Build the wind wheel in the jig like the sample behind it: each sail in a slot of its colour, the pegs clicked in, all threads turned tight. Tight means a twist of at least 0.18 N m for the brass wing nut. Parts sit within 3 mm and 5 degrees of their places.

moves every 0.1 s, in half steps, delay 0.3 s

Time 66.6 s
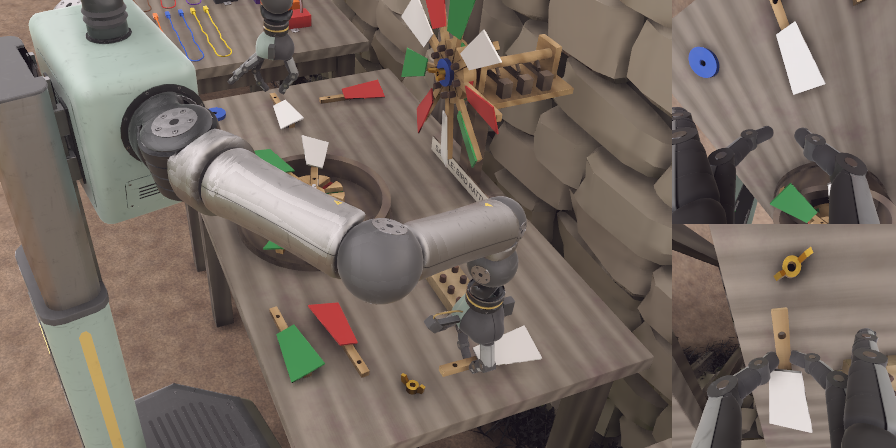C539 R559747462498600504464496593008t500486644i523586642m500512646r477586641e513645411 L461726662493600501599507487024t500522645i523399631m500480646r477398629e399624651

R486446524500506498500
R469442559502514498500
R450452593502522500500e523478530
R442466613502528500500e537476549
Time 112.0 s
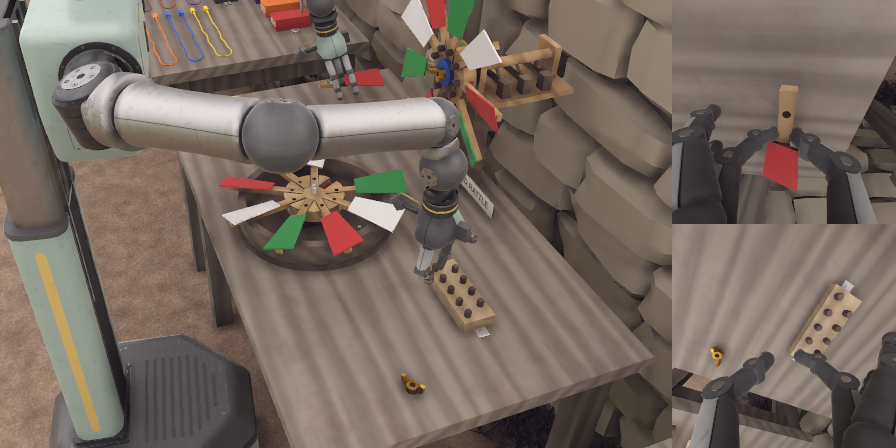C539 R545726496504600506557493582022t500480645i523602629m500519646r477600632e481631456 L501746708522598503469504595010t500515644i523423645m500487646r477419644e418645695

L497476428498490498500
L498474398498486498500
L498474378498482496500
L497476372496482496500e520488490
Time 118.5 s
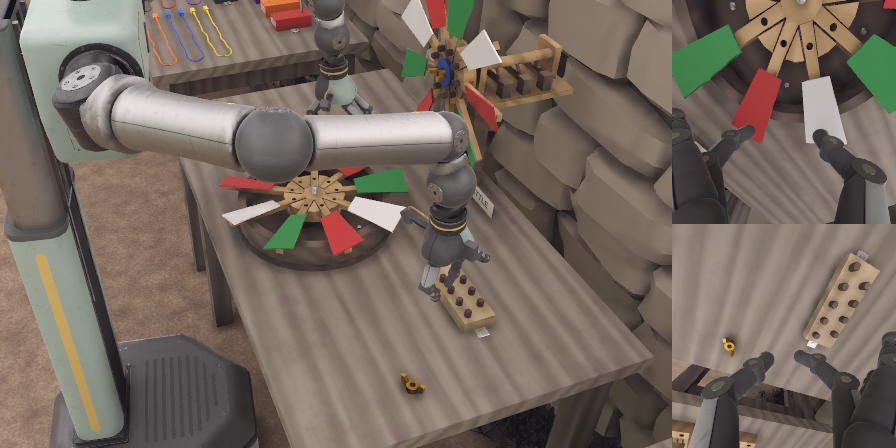C539 R547727486504600505565493576022t500480645i523602629m500519646r477600632e479632452 L501726609507600498405507531067t500543645i523397629m500459647r477398629e453630665

hold
B498497504
B494487515
B488474531
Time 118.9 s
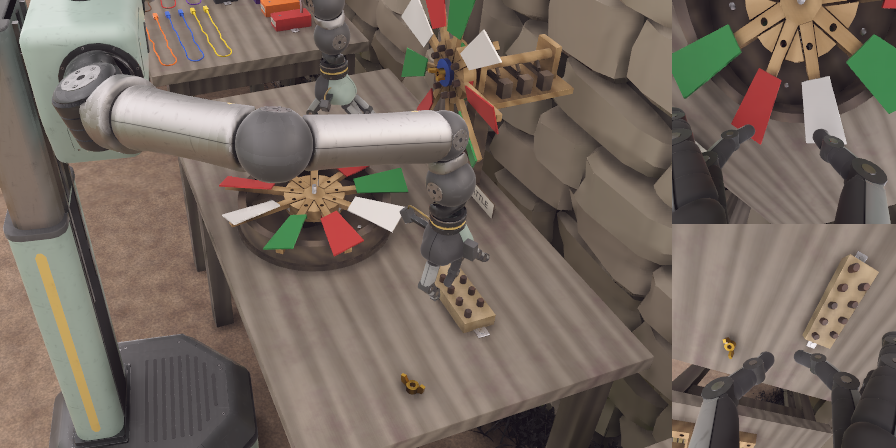C539 R547726486504600505565493576022t500480645i523602629m500519646r477600632e479632452 L501726609507600498405507531067t500543645i523397629m500458647r477398629e453630665

B482461546
B479453556
B477448562
B477447563
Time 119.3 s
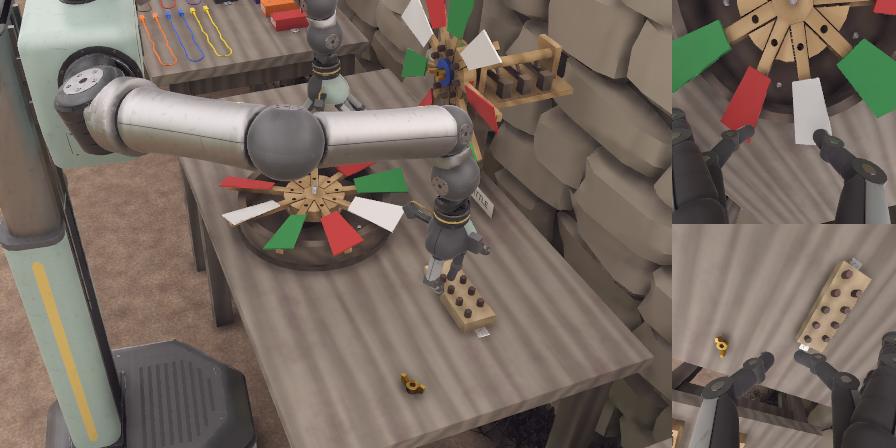C539 R549726490504600505560494580022t500480645i523602629m500519646r477600632e482632451 L495727610507600498403507525067t500543645i523397629m500458647r477398629e446630663

B478451559
B482459550
B487470537
B493484521
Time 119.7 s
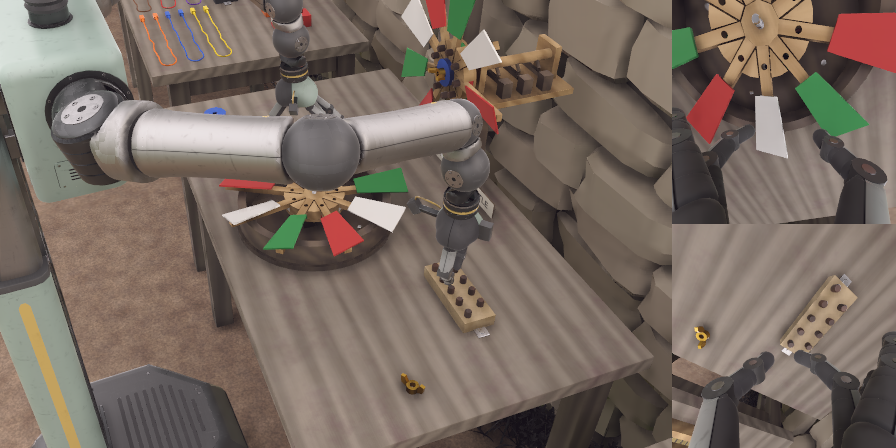C539 R554726498503600506542493590022t500480645i523602629m500519646r477600632e498632448 L477726604507600500400507504067t500543645i523397629m500458647r477398629e416630646

hold
hold
hold
hold
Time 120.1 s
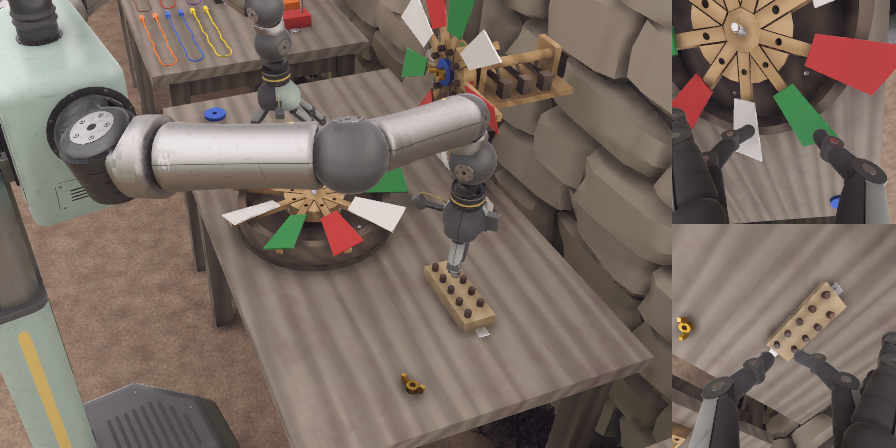C539 R556727502502600507535493593022t500480645i523602629m500519646r477600632e504632448 L471726602507600501400507497067t500543645i523397629m500458647r477398629e407630639

hold
hold
hold
hold
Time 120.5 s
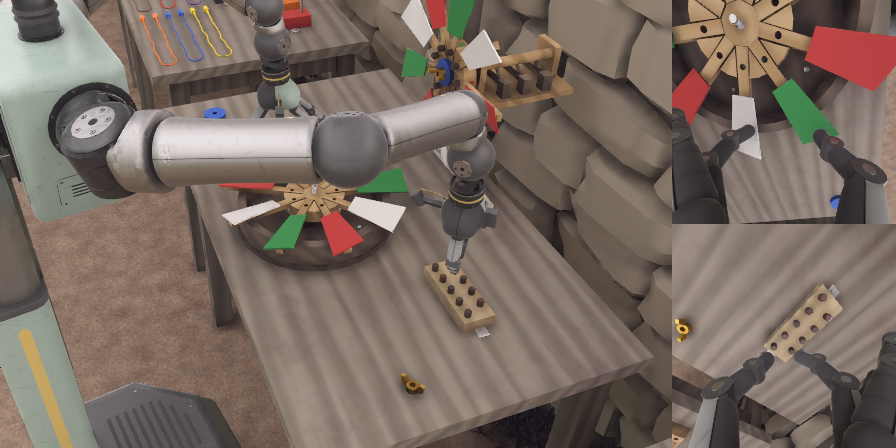C539 R555726503502600506536493593022t500480645i523602629m500519646r477600632e503632448 L471726603507600500400507497067t500543645i523397629m500458647r477398629e407630640

hold
hold
L486496518500508500500
L471496539500516500500
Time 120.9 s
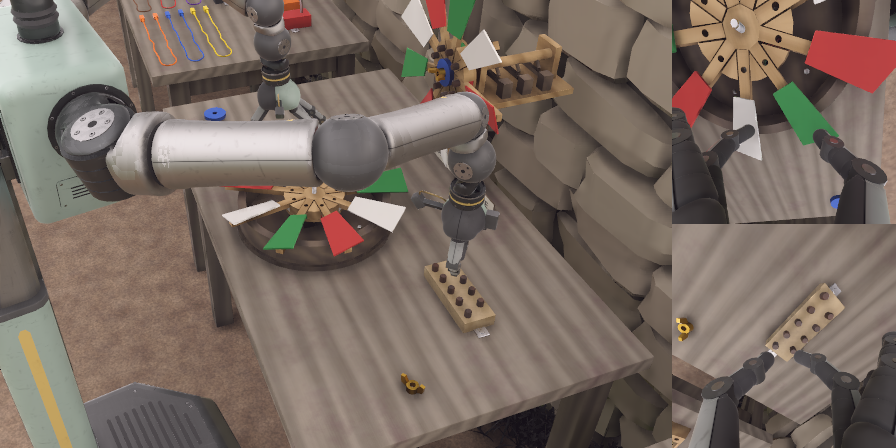C539 R556727502502600506536493593022t500480645i523602629m500519646r477600632e503632448 L471726603507600501400507497067t500543645i523397629m500458647r477398629e407630639

L453508565500524500500
L440520585500532502500
L434526595498536502500e425510537
L434528597500538502500e427506531
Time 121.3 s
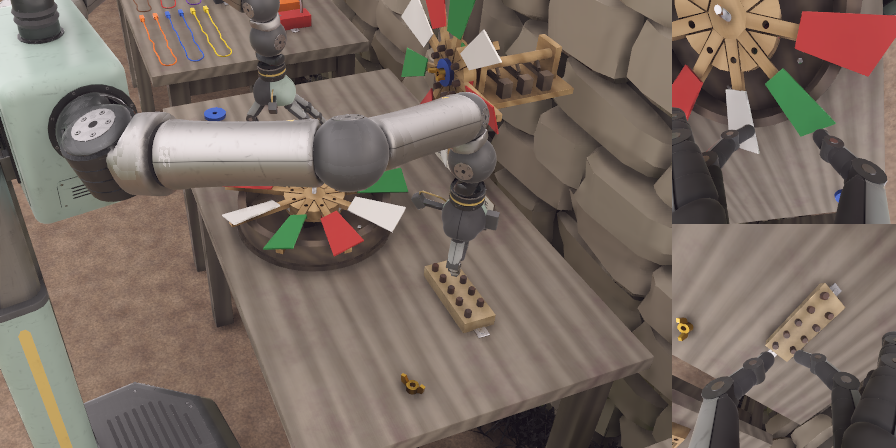C539 R556727502502600506536493593022t500480645i523602629m500519646r477600632e503632448 L466727611507600500401507508067t500543645i523397629m500458647r477398629e399630644

L432526597500538502500e431510525
L434526595500538502500e434512521
L432528597500538502500e438512517
L434528597502540502500e446516513
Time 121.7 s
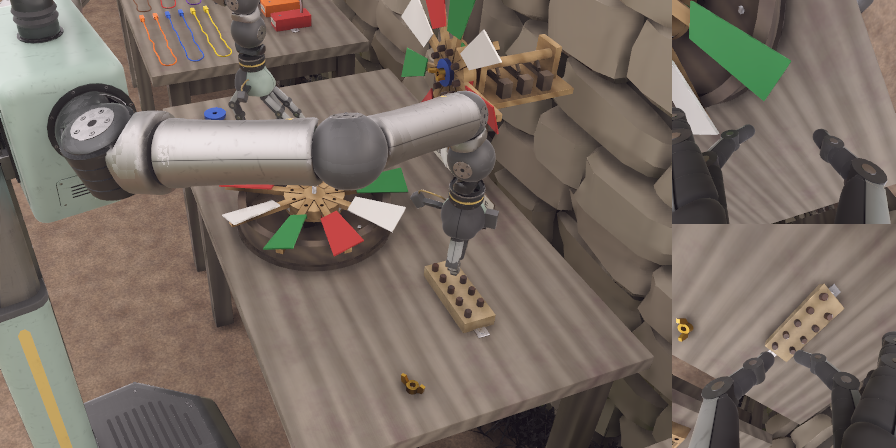C539 R555726503502600506536493593022t500480645i523602629m500519646r477600632e503632448 L452733632505600498407505535067t500543645i523397629m500458647r477398629e382632651

L434526597502540500500e448530511
L434528595502538502500
L434528595502538502500
L436526593502538500500e466524503
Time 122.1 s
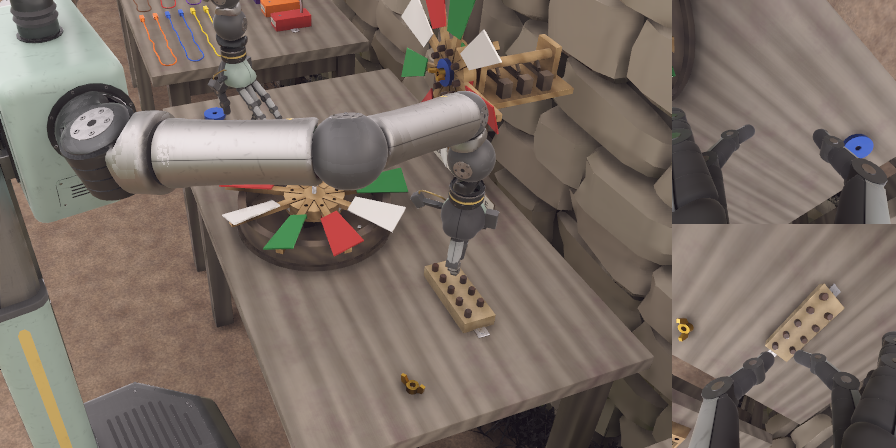C539 R555726503502600506536493593022t500480645i523602629m500519646r477600632e503632448 L439738651503600498419504558067t500543645i523397629m500458647r477398629e371634654

L438526591502536500500e470524503
L444526581502532502500e486528502
L461526555502524502500
L475524532500516500500
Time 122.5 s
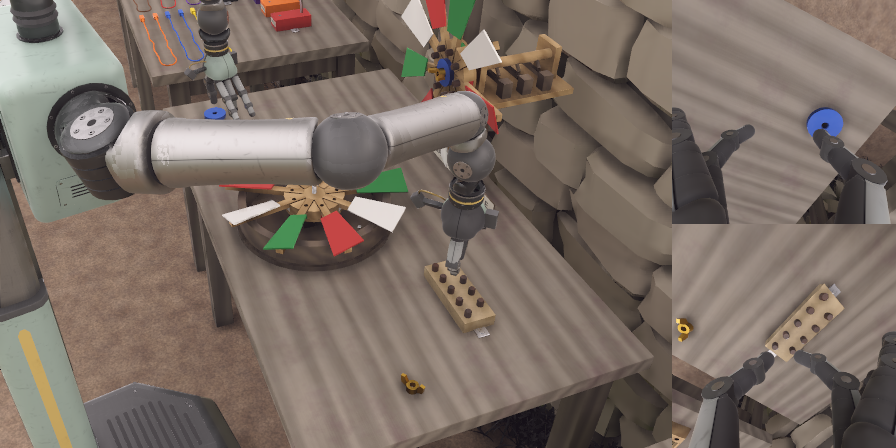C539 R555726503502600506536493593022t500480645i523602629m500519646r477600632e503631448 L423746675502600498441503581067t500543645i523397629m500458647r477398629e358641656

L490512514
hold
L500496496502500500500
L500496496
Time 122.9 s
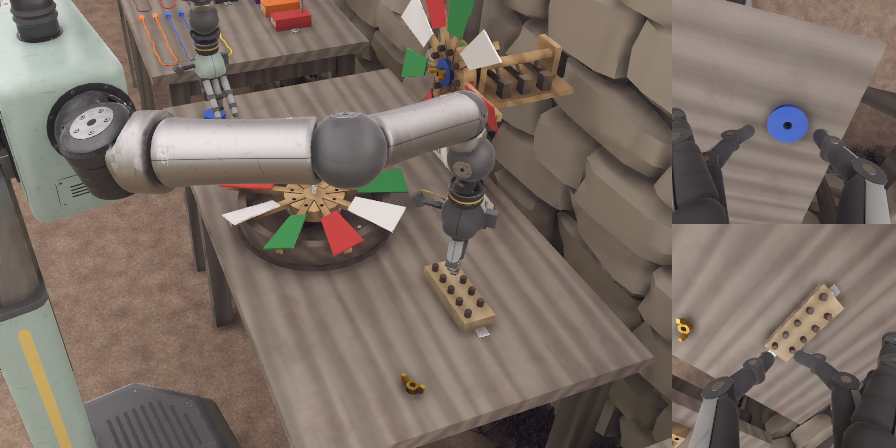C539 R555726503502600506536493593022t500480645i523602629m500519646r477600632e503632448 L418751684501600498452503587067t500543645i523397629m500458647r477398629e357644656

hold
hold
hold
L500498498
